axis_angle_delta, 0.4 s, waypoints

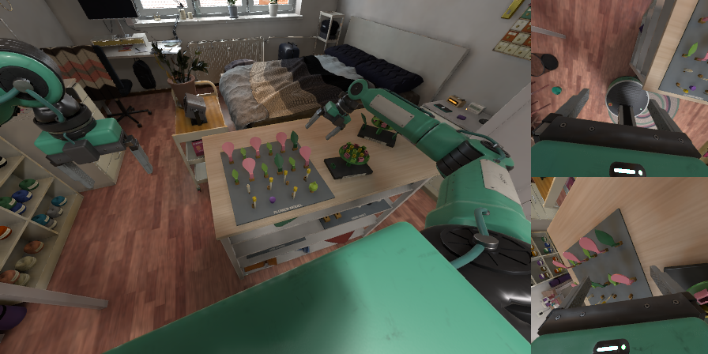R 656 -473 990, 25 45 -86, -27 -82 -51, 110. L 503 192 1142, 0 0 -100, 0 -100 0, 110. Base. Camera 137 -20 1448, 60 -24 -76, -36 -93 1

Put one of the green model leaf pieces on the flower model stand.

right position: 4.4 4.3 -1.7; rotation: -0.64 0.41 0.65 14.4
left position: 0.0 0.0 0.0; rotation: -0.98 0.21 -0.02 0.1
base: 0.0 0.0 0.0
